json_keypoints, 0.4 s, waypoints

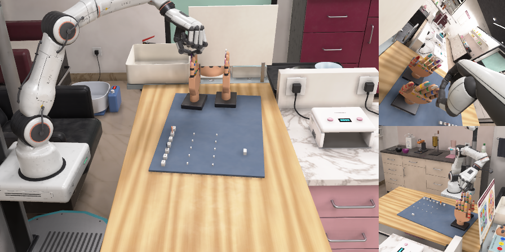R 598 358 227, 5 -23 -97, 97 -23 11, 0, tips 25 56 154, 27 74 156, 9 61 96, -13 57 86, -30 57 77. Base. Camera 724 -1218 823, -8 86 -50, 100 8 -2
{"arm": {"points": [591.6, 385.8, 343.2, 588.4, 360.3, 225.6, 607.7, 355.6, 227.8], "thumb": [24.6, 56.1, 154.1], "index": [27.1, 74.3, 156.1], "middle": [9.4, 61.5, 96.0], "ring": [-13.5, 56.7, 85.8], "little": [-29.6, 56.8, 77.5]}, "base": [0.0, 0.0, 0.000]}

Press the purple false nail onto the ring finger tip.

{"arm": {"points": [592.2, 386.3, 346.8, 589.1, 360.8, 229.1, 608.4, 356.2, 231.3], "thumb": [26.0, 66.6, 149.1], "index": [28.2, 65.0, 150.8], "middle": [9.4, 62.0, 90.6], "ring": [-14.5, 57.8, 81.7], "little": [-30.0, 58.3, 73.4]}}
